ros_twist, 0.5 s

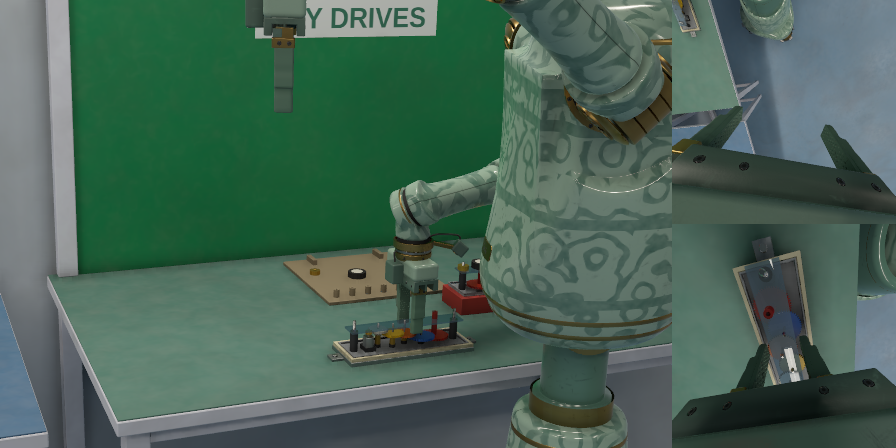R 220 -284 853, 0 0 -100, -35 94 0, 43. L 444 241 1336, 0 0 -100, 0 100 0, 110. Base. Camera 435 1554 1550, -4 -96 -27, -100 4 3

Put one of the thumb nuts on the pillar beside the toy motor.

right_twist: {linear: {x: -0.007, y: -0.053, z: 0.072}, angular: {x: -0.01, y: 0.01, z: 0.02}}
right_gripper: {position: 0.043}
left_twist: {linear: {x: 0.000, y: 0.000, z: 0.000}, angular: {x: 0.00, y: 0.00, z: 0.00}}
left_gripper: {position: 0.110}
cmd_vel: {linear: {x: 0.000, y: 0.000}, angular: {z: 0.000}}
